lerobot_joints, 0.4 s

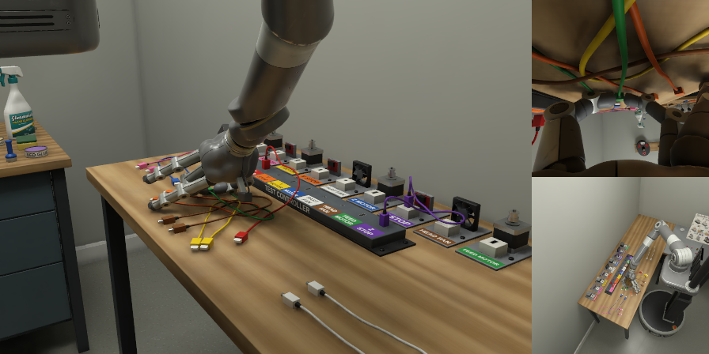R joints 61 94 46 117 117 -22 42, 434 138 9, 3 69 -73, -98 17 12, 11, tips 0 -19 158, 30 125 157, 0 15 160, -30 124 157. Torso joints 974. Base. Camera -84 -749 378, 57 76 -31, 80 -60 -1
{"j1.pos": 60.8, "j2.pos": 94.0, "j3.pos": 46.0, "j4.pos": 116.8, "j5.pos": 117.3, "j6.pos": -21.8, "j7.pos": 42.3, "grip.pos": 7, "thumb_x.pos": 0.0, "thumb_y.pos": -19.2, "thumb_z.pos": 157.5, "index_x.pos": 30.3, "index_y.pos": 124.5, "index_z.pos": 156.7, "middle_x.pos": 0.0, "middle_y.pos": 15.3, "middle_z.pos": 159.7, "ring_x.pos": -30.3, "ring_y.pos": 124.4, "ring_z.pos": 157.1, "t1.pos": 974.0, "forward.pos": 0.0, "left.pos": 0.0, "turn_left.pos": 0.0}

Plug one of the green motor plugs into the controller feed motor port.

{"j1.pos": 60.8, "j2.pos": 94.3, "j3.pos": 46.0, "j4.pos": 116.6, "j5.pos": 117.8, "j6.pos": -22.3, "j7.pos": 42.3, "grip.pos": 0, "thumb_x.pos": 0.0, "thumb_y.pos": -14.4, "thumb_z.pos": 156.8, "index_x.pos": 30.3, "index_y.pos": 123.6, "index_z.pos": 157.7, "middle_x.pos": 0.0, "middle_y.pos": 10.8, "middle_z.pos": 158.4, "ring_x.pos": -30.3, "ring_y.pos": 123.3, "ring_z.pos": 158.2, "t1.pos": 973.7, "forward.pos": -0.1, "left.pos": 0.0, "turn_left.pos": 0.0}
